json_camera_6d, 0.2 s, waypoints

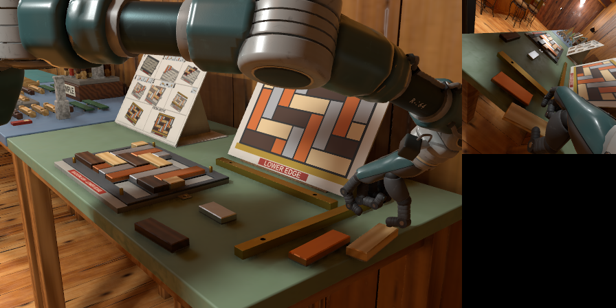R 236 113 792, 0 95 31, -69 -23 69, 27, tips 16 18 106, 16 77 107, 6 44 75, -10 40 66, -22 39 60. Base. Camera 1232, -2 -96 -29
{"arm": {"position": [0.236, 0.113, 0.792], "rotation": [-0.727, 0.213, -0.652, -0.686, -0.229, 0.690], "gripper": 0.027, "thumb": [0.016, 0.018, 0.106], "index": [0.016, 0.077, 0.107], "middle": [0.006, 0.044, 0.075], "ring": [-0.010, 0.040, 0.066], "little": [-0.022, 0.039, 0.060]}, "base": [0.000, 0.000, 0.000]}

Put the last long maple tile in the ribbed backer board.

{"arm": {"position": [0.236, 0.114, 0.792], "rotation": [-0.678, 0.225, -0.700, -0.735, -0.215, 0.643], "gripper": 0.028, "thumb": [0.016, 0.017, 0.106], "index": [0.016, 0.077, 0.107], "middle": [0.007, 0.044, 0.074], "ring": [-0.010, 0.040, 0.067], "little": [-0.021, 0.040, 0.060]}, "base": [0.000, 0.000, 0.000]}
